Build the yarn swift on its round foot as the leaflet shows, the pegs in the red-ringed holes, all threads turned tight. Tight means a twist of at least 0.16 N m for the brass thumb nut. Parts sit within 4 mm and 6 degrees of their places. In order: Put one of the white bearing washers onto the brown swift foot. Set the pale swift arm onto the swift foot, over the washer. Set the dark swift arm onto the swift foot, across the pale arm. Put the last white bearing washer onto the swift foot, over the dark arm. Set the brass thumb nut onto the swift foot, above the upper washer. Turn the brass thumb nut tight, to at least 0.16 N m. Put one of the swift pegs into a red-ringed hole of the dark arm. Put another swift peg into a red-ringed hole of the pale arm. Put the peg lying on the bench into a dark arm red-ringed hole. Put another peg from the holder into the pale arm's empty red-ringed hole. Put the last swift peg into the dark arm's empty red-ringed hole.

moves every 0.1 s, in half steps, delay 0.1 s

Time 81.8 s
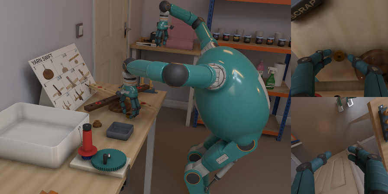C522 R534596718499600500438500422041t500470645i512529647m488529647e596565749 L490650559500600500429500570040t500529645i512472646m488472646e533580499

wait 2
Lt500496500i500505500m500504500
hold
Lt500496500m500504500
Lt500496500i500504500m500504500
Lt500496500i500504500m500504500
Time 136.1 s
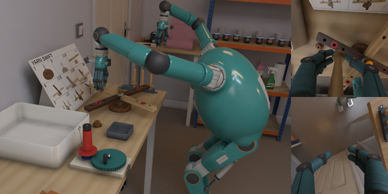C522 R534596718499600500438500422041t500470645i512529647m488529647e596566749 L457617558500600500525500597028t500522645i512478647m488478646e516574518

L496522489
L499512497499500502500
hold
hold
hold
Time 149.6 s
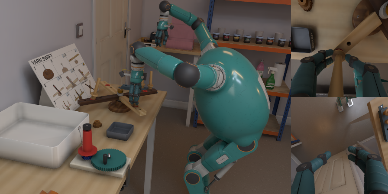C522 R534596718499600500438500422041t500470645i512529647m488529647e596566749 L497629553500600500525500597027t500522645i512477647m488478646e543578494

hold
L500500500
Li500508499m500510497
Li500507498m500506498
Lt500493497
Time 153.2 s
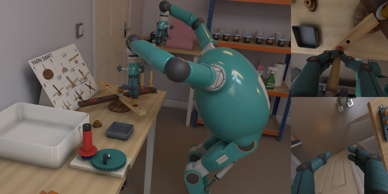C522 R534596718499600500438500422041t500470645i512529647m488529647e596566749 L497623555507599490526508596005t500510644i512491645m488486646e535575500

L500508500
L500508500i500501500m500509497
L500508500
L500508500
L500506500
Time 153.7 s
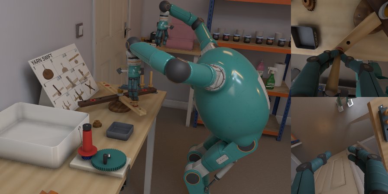C522 R534596718499600500438500422041t500470645i512529647m488529647e596566749 L497625555507599490526508596005t500510644i512490645m488486646e535576499

hold
hold
hold
Lt500497499i500501500m500505499
Lt500499500i500501500m500501500
Lt500502500i500498500m500499500
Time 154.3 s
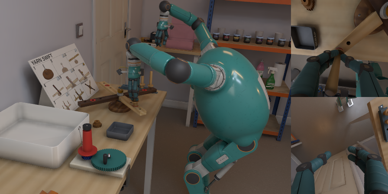C522 R534596718499600500438500422041t500470645i512529647m488529647e596566749 L497626555507599490526508596005t500510644i512490646m488485646e535576499

Lt500503500i500497500m500497500
Lt500504500i500495500m500496500
Lt500509500i500490500m500492499
Lt500515501i500484501m500487500
Lt500514501m500491500
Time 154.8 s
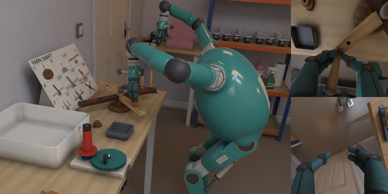C522 R534596718499600500438500422041t500470645i512529647m488529647e596566749 L497626555507599490526508596016t500516645i512485646m488481646e535576499

hold
Li500496500m500498500
hold
hold
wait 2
L500474500502500501500t500495500i500505500m500505500
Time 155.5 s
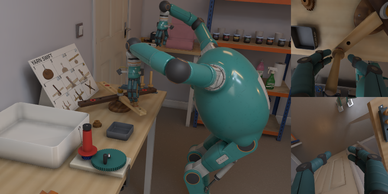C522 R534596718499600500438500422041t500470645i512529647m488529647e596566749 L497626555507599490526508596041t500530646i512471646m488471646e535576499

L500446500504500502500
L503432499505500503500i500505500m500505500
L503432499505504503500t500497500i500502500m500502500
L500440500507516504500t500493498i500505499m500505499
L500450500505532503500t500499500i500501500m500501500
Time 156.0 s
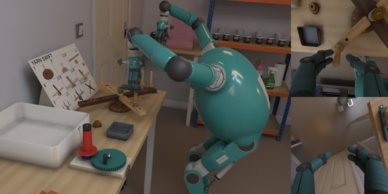C522 R534596718499600500438500422041t500470645i512529647m488529647e596566749 L497613554505600494527505596031t500524646i512476646m488476646e536574499

L500450500506548501500t500501500
L500448500506556501500t500503501
L500458500505548503500
L500474500505534503500i500499500
L501488498504518502500
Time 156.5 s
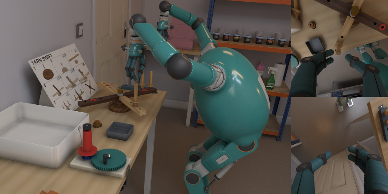C522 R534596718499600500438500422041t500470645i512529647m488529647e596566749 L497600555501600499562501578029t500524645i512478646m488478646e536573500

hold
L500500500
hold
hold
B500502500
B501506500
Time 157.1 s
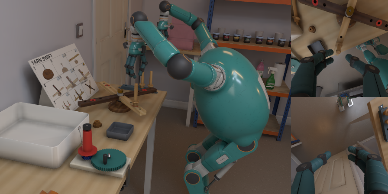C522 R534596718499600500438500422041t500470645i512529647m488529647e596566749 L497598555500600500568500573029t500524646i512477646m488478646e536572500

B502510500
B503514500
B503518500
B504522500
B504525500
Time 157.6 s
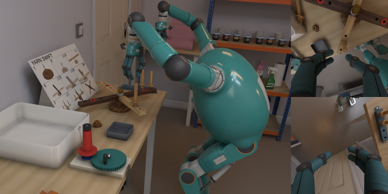C522 R531597712499600500438500422041t500470645i512529647m488529647e593566744 L494598549500600500568500573029t500524646i512477646m488478646e534572494

B505528500
B505530500
B506532500
B506535500
B507537500
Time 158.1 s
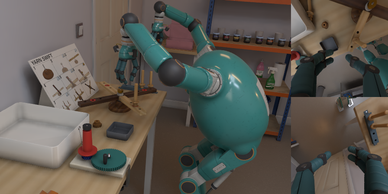C522 R524596696499600500438500422041t500470645i512529647m488529647e587566730 L487598533500600500568500573029t500524646i512477646m488478646e527572480

B507538500
B507538500
B507538500
B507538500
B506538500
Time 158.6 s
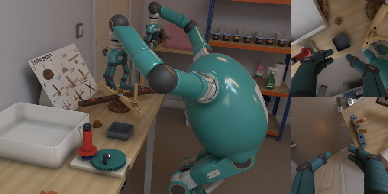C522 R515596677499600500438500422041t500470645i512529647m488529647e578566711 L478598514500600500568500573029t500524646i512477646m488478646e518572461

B506536500
B506535500
B506533500
B506531499
B505528500
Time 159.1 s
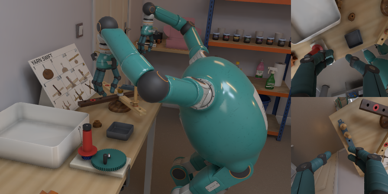C522 R507596660500600500438500422041t500470645i512529647m488529647e570566693 L470598497500600500568500573029t500524646i512477646m488478646e510573443

B504525500
B504521500
B504518500
B503514500
B502510500
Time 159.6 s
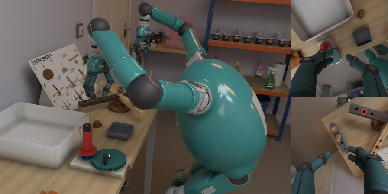C522 R502596648500600500438500422041t500470645i512529647m488529647e564566681 L465598486500600500568500573029t500524646i512477646m488478646e505573432

B501506500
hold
hold
L498498504
L491494513
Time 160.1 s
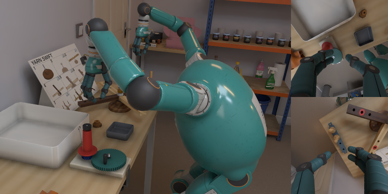C522 R501596647499600500438500422041t500470645i512529647m488529647e563566678 L464598484500600500568500573029t500524646i512477646m488478646e503573429

L481494526
L467502549
L457514566
L450524576
L447530576
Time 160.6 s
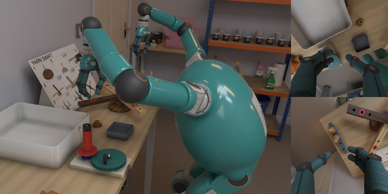C522 R501596647499600500438500422041t500470645i512529647m488529647e563566678 L456599495500600500568500573029t500524646i512477646m488478646e495571436

L447536576
L450536576e452500561
L450538576e456500563
L450538574
L450544574
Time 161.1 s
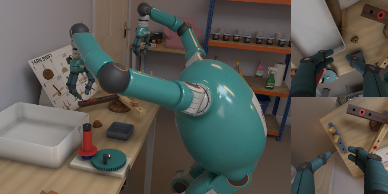C522 R501596647499600500438500422041t500470645i512529647m488529647e563566678 L442609516501600500568500573029t500524646i512477646m488478646e481571453

L451546572
L454548567
L460546558
L471540541
L483530525
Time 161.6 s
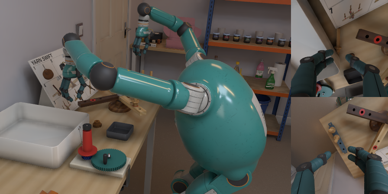C522 R501596647500600500438500422041t500470645i512529647m488529647e563566678 L431621534501600500568500573029t500524646i512477646m488478646e471576471

L493518510
hold
hold
hold
hold
L513508515
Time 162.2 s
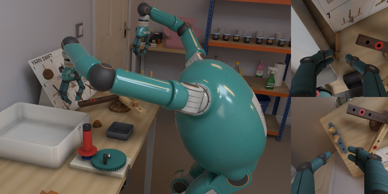C522 R501596647499600500438500422041t500470645i512529647m488529647e563566678 L429624536500600500568500573029t500524646i512477646m488478646e469578474

L524516528
L530522535
L530526535
L521530526e497502512
L513532515e496506507
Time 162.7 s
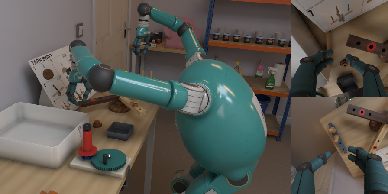C522 R501596647499600500438500422041t500470645i512529647m488529647e563566678 L436630544500600500568500573029t500524646i512477646m488478646e469579476

L505530507500500500500
L500530504
L495520506
L491512509
L490504511
